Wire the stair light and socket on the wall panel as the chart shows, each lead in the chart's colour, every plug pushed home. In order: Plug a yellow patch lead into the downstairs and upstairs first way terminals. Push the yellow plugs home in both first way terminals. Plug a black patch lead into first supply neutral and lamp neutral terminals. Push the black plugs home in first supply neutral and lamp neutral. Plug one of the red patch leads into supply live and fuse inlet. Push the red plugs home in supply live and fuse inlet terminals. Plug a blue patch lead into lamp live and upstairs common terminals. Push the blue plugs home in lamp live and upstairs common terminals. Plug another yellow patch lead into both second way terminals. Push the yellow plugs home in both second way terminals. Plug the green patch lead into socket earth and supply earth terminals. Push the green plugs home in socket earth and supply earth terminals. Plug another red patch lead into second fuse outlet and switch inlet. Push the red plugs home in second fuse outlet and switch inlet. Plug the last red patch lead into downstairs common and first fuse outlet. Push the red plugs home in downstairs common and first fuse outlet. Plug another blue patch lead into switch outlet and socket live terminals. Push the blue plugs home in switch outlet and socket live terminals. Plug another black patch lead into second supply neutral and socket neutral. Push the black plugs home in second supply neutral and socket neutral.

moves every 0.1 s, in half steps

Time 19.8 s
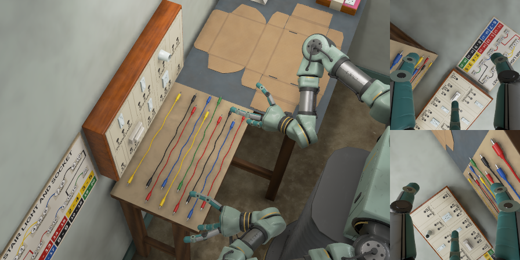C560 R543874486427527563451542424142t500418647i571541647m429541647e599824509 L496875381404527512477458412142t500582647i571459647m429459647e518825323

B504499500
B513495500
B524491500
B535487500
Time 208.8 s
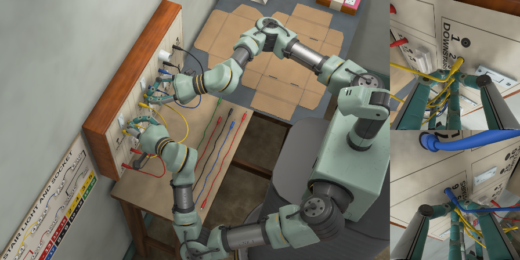C560 R462826464407536498524557421005t500492644i510506646m490506646e555821522 L451826438437538568428439467005t500507644i511492646m492494645e498857355

R495500502t500494502i501500499m499501499 L497502503t500502500i501500500m499500500
R500500500t500490503i506502501m495503501 L501502503t500503500i502499500m498499500
R503500499t500489503i506503501m494503501 L504502500t500504500i503499499m498498499
Rt500491502i505503501m495503501 L507500498
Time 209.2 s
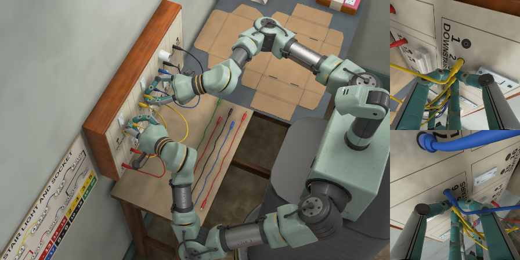C560 R461826464407536498524557421016t500485646i514508647m486508646e555821522 L450826439437538568428439467011t500511644i514491646m489493646e498857355

R510496497i502501500m498501500 L512498496t500502500i501499500m499499499
R514494497 L517496494
R522494494 L523496492
R525496491t500500501 L527496491
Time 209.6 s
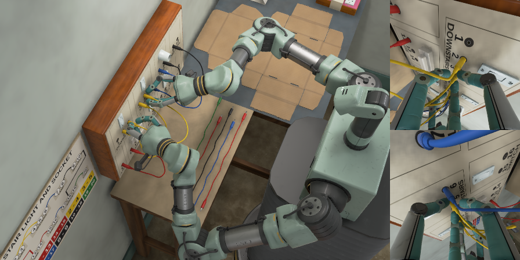C560 R463826463407536498523557421023t500479647i516509647m484509646e555821522 L452826438437538568428439467014t500513644i515490646m488492645e499857354

R523496492t500502500 L523496492
R515496495t500503499 L515496495t500499500m500500501
Lt500500501m499500501
R504498500 Lt500503501i500501500m498500501
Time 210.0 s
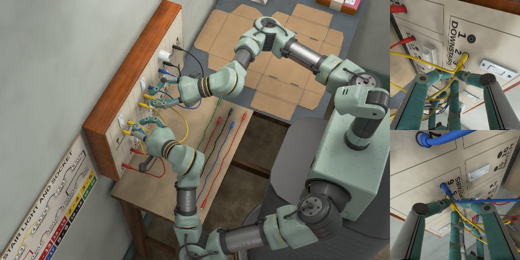C560 R466826462407535498523557421021t500481647i516509647m484509646e555820522 L455826437437538568428439467014t500512644i515490646m487492646e499857352

Lt500504502
Lt500504501i501501500m498499500
L504496500t500503501
Rt500499500i501501500m499501500 Lm498499501
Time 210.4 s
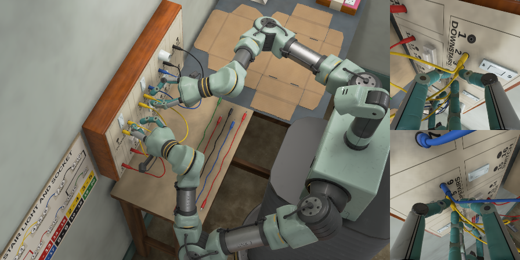C560 R466826462407536498523557421021t500482646i516509647m484509646e555820522 L455826437437538568428439467019t500517646i515491646m485491646e499857352

Rt500492500i507504500m494504500 Lt500509501i507496501m492496501
Li507496500
Ri505503500m495503500 L504496500
hold
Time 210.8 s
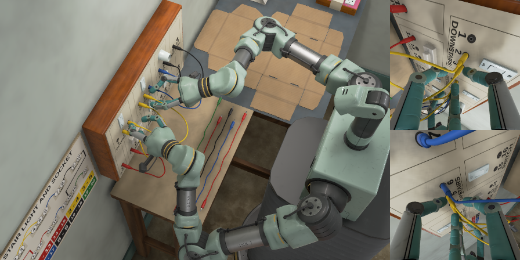C560 R466826462407536498523557421036t500474647i522513647m478513646e555820522 L455826437437538568428439467035t500526647i522487646m478487647e499857352

hold
hold
R507496503 L503496497
R510494506 L505494493
R520488510 L508488484
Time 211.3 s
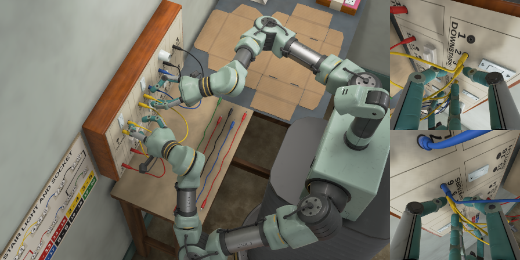C560 R467826462407536498523557421036t500474646i522513647m478513646e556820523 L455826436437538568428439467036t500526647i522487646m478487647e499857352

R527478508 L513478477
R540468507500502500500 L524466471500498500500e491478484
R551456501501504498500 L538456470498496499500e486466486
R569456504500510494500 L553456469495492496500
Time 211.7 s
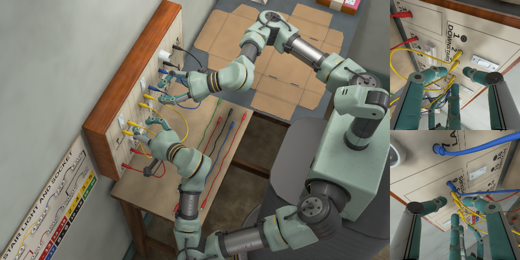C560 R474821464407536499523557421036t500474646i523513647m478513646e558817525 L460820431436538567428439466036t500526647i522487646m478487647e497853348

R587462508500516489500 L564462467490486492500
R606476516502524484500 L573474466485480488500
R618490523504530480500 L577486468481474482500
R620500528503534475500 L574494469478472479500
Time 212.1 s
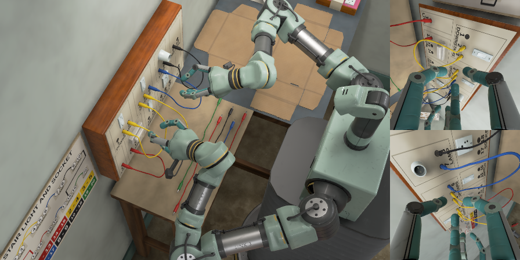C560 R493817467412545513516556419036t500474646i523513647m478513646e561802526 L472817424432549554428442462036t500526647i522487646m478487647e492835343

R616510533502534473500 L570500469478472474500
R604518536500532468500 L567508472478474474500
R592526538499530465500 L563516475477476472500
R579536540496530462500 L559526480476476473500
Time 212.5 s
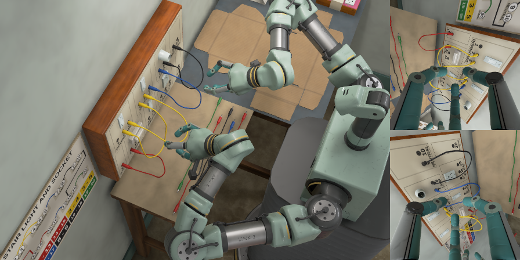C560 R511821474426560529511553416037t500474646i523513647m478513646e568783525 L484820419434566535426448458036t500526647i522487646m478487647e492808341

R569546542496528460500 L554538483473474475500
R561560548498528461500 L550554487474472479500
R557572552501530464500e506504507 L544570492474470483500e503444559
R552584555504532467500 L537584498477468489500e499464575
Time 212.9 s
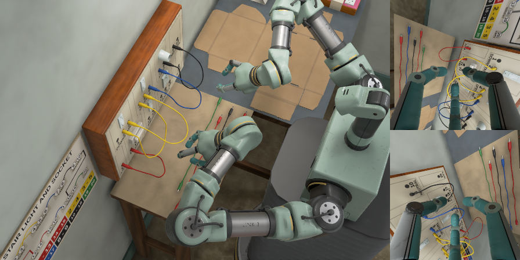C560 R523834483448575540507551414037t500474646i523513647m478513646e572777526 L492831416438578512428450453036t500526647i522487646m478487647e493791347

R548592558507532471500 L530594501478466496500e496480591
R543598560510532476500 L524602505480464501500e498490604
R539602560511534483500 L519606507483462506500e498504613
R534606561513534490500 L515608510486462508500e501520617
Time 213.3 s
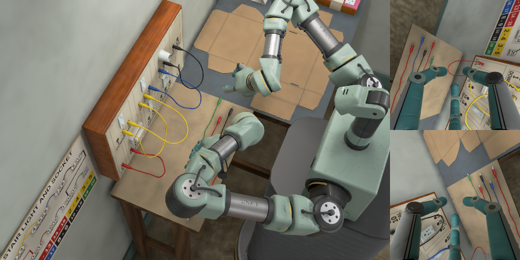C560 R530852495469579553497555417037t500474646i523513647m478513646e569783527 L496850416437577488440443444036t500526647i522487646m478487647e493788366

R532608562515534495500 L510608513488462508500e503536613
R529608563515534495500 L506606513487462506500e503552602
R527606562514534491500 L504602512485464500500e502566587
R522604564510536485500 L501600513485464494500e500578566
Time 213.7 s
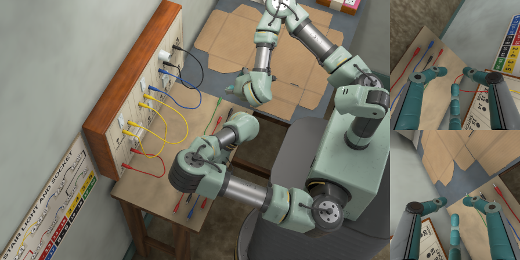C560 R536872507485574565482563424037t500474646i523513647m478513646e564794527 L497870418441573466456436437036t500526647i522487646m478487647e494795386

R519604567505536481500 L499600514485464490500e501586556
R514600574504536478500 L494598515484464487500e504592549
R510596579502534477500 L489596517482464486500e505596541
R500584588502532477500 L479592522484466487500
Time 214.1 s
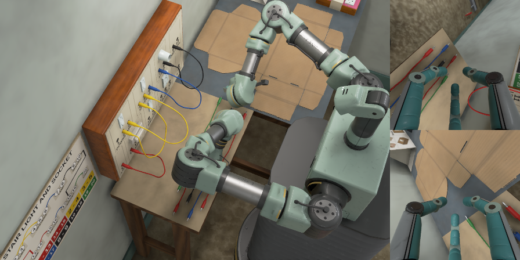C560 R538891521511573568475568431037t500474646i523513647m478513646e564809531 L496888421457572446466431436036t500526647i522487646m478487647e495810396

R486570596504530480500 L466586525485468488500
R479552593502524484500 L459574527488476491500
R475534580502516490500 L458558524492482493500
R478516556500508496500 L465536518
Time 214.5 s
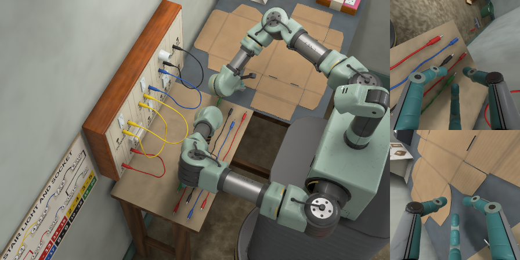C560 R535901538528570566472572436037t500474646i523513647m478513646e567820533 L489901426471570434472428436036t500526647i522487646m478487647e498825402

R486506531 L479518509
R493498512502500501500 L490506503502500501500
hold
R501496498
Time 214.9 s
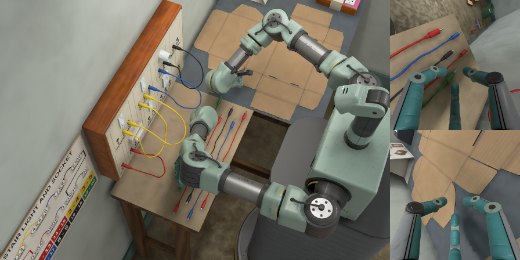C560 R533901541529569566472572436037t500474646i523513647m478513646e567822533 L486903427471570434472428436036t500526647i522487646m478487647e499829403

R501498496500500500500
hold
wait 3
R500494494 L500496496
hold
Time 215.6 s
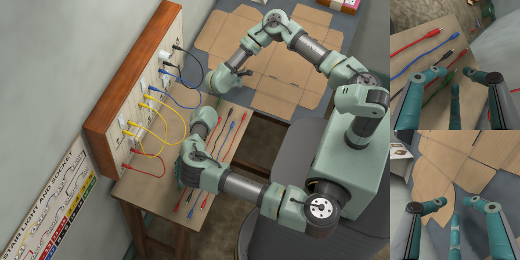C560 R533901540529570566472572436037t500474646i523513647m478513646e567823533 L486903427471570435472428436036t500526647i522487646m478487647e499829403

L500498496
hold
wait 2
L499500497503500499500t500494500i496502500m505503500
L495504496508500497500
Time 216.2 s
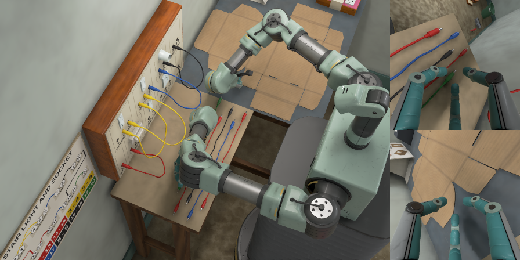C560 R533901540529570566472572436037t500474646i523513647m478513646e567822533 L486903427471570435472429436034t500525647i522487646m478488647e498829402

L491512494514500492500t500494500i496502500m505503500
L488516491519500490500i496502500m503502499
L488518491521500489500t500495498i495503498m506503497e484536447
L488516493521498491500t500499500i498501500m501500500e489538453
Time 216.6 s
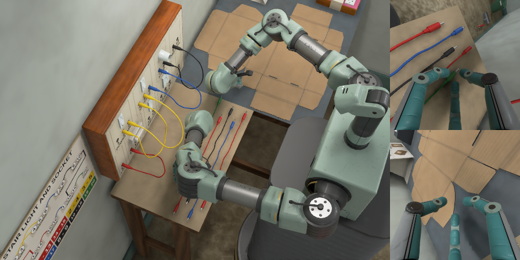C560 R533901540529570566472572436037t500474646i523513647m478513646e567822533 L484906426475578442469437429021t500518647i517490646m484491646e496833395

L491512496
L491506501
L492502503495500502500t500501500
L489502506487500506500
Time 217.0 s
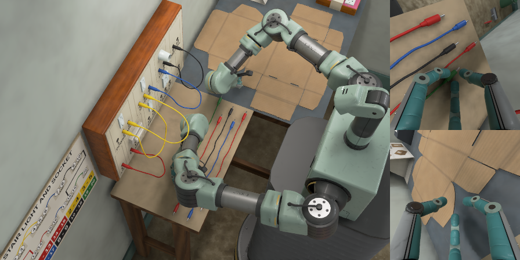C560 R533901540529570566472572436037t500474646i523513647m478513646e567822533 L482909426477581446468441426021t500518647i516490646m484491647e495836392

L491502507481500510500
L495504507479502511500
L499506502481502510500
L502506501484500507500
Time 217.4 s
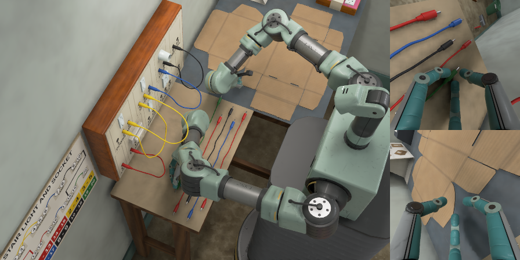C560 R533901540529570566472572436037t500474646i523513647m478513646e567822533 L481909427473572436471431434020t500519647i517492646m485492646e499837401

hold
Li499498501
L500502494i499497501m498497501
hold
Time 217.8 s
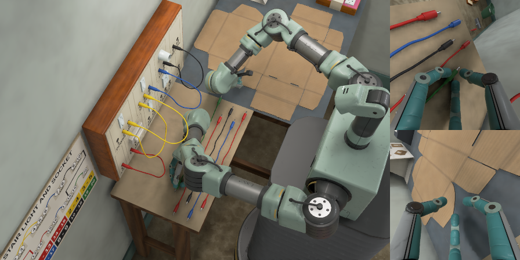C560 R533901540529570566472572436037t500474646i523513647m478513646e567822533 L481910428472569433473428437019t500519647i516493646m485493646e501837404

Li499496501m498496502
Lt500495500i491503500m508503500
Li485506492m514507493
L502502494500500500500i487506492
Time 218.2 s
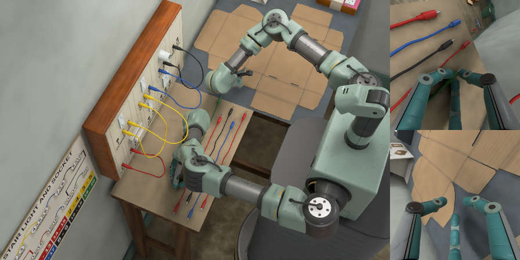C560 R533901540529570566472572436037t500474646i523513647m478513646e567822533 L481910428472569433473428436010t500515647i511495646m489495646e501838403

L501500496i491502494m509502494
Li493498497m507498497
Li493498498
hold
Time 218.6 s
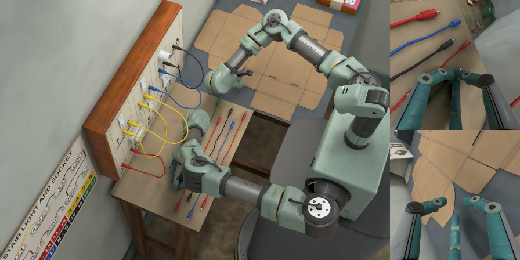C560 R533901540529570566472572436037t500474646i523513647m478513646e567822533 L481910427472569433473428437008t500514647i511496644m489496644e501838403

hold
hold
hold
hold
